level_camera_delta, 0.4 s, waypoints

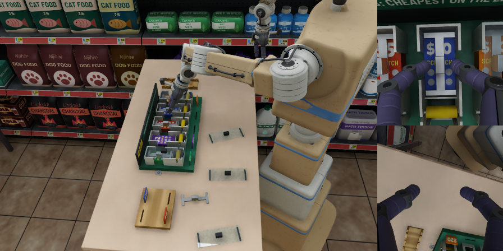R 265 874 1228, 0 100 -1, 15 -1 -99, 54, tips 0 -36 146, 0 35 146. L -143 985 1054, -42 91 4, 10 0 100, 26, tips 0 22 146, 0 -21 147. Base. Camera 1051, -4 72 69, 100 6 0

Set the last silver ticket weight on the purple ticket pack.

R500500500500500500501t500500500i500501500 L516462421500498495499t500500500i500499500 B500500500
